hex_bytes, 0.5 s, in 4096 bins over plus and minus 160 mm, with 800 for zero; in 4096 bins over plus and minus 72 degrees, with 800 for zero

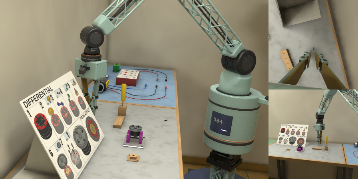R -167 538 1469, 0 100 0, -86 0 51, 20. Base. Camera 584, 2 28 96, 100 -7 0

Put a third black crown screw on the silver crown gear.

7F57FB8F4800800800EB9800800800
